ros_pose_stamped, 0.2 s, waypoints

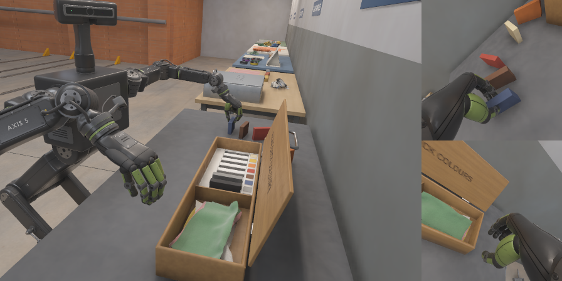R 484 -384 1010, 16 0 -99, 99 0 16, 37, tips 15 21 124, 21 73 126, 4 73 125, -13 73 121, -28 75 110. L 429 566 869, 1 1 -100, -100 -8 -1, 14, tips 15 -32 124, 24 -61 126, 6 -61 125, -9 -40 58, -21 -40 53. Base. Camera 759 -832 1357, -27 88 -39, 94 33 7
right_pose: {position: {x: 0.4836, y: -0.3838, z: 1.0102}, orientation: {x: 0.706, y: 0.703, z: 0.057, w: 0.059}}
right_gripper: {position: 0.0371}
right_thumb: {thumb_x: 0.0147, thumb_y: 0.0208, thumb_z: 0.1245}
right_index: {index_x: 0.0209, index_y: 0.0730, index_z: 0.1257}
right_middle: {middle_x: 0.0044, middle_y: 0.0727, middle_z: 0.1252}
right_ring: {ring_x: -0.0125, ring_y: 0.0733, ring_z: 0.1215}
right_little: {little_x: -0.0278, little_y: 0.0753, little_z: 0.1095}
left_pose: {position: {x: 0.4289, y: 0.5664, z: 0.8686}, orientation: {x: -0.736, y: 0.677, z: 0.002, w: 0.006}}
left_gripper: {position: 0.0144}
left_thumb: {thumb_x: 0.0150, thumb_y: -0.0317, thumb_z: 0.1244}
left_index: {index_x: 0.0238, index_y: -0.0610, index_z: 0.1256}
left_middle: {middle_x: 0.0064, middle_y: -0.0612, middle_z: 0.1250}
left_ring: {ring_x: -0.0094, ring_y: -0.0397, ring_z: 0.0583}
left_little: {little_x: -0.0211, little_y: -0.0397, little_z: 0.0530}
base: {forward: 0.0000, left: 0.0000, turn_left: 0.000}

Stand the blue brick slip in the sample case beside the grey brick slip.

right_pose: {position: {x: 0.4836, y: -0.3837, z: 1.0103}, orientation: {x: 0.706, y: 0.703, z: 0.058, w: 0.059}}
right_gripper: {position: 0.0369}
right_thumb: {thumb_x: 0.0149, thumb_y: 0.0209, thumb_z: 0.1245}
right_index: {index_x: 0.0208, index_y: 0.0731, index_z: 0.1256}
right_middle: {middle_x: 0.0044, middle_y: 0.0727, middle_z: 0.1251}
right_little: {little_x: -0.0270, little_y: 0.0748, little_z: 0.1095}
left_pose: {position: {x: 0.4295, y: 0.5649, z: 0.9003}, orientation: {x: -0.733, y: 0.680, z: 0.002, w: 0.006}}
left_gripper: {position: 0.0000}
left_thumb: {thumb_x: 0.0181, thumb_y: -0.0574, thumb_z: 0.1147}
left_index: {index_x: 0.0220, index_y: -0.0473, index_z: 0.1207}
left_middle: {middle_x: 0.0053, middle_y: -0.0495, middle_z: 0.1200}
left_ring: {ring_x: -0.0094, ring_y: -0.0408, ring_z: 0.0572}
left_little: {little_x: -0.0211, little_y: -0.0408, little_z: 0.0517}
base: {forward: 0.0001, left: -0.0001, turn_left: 0.000}
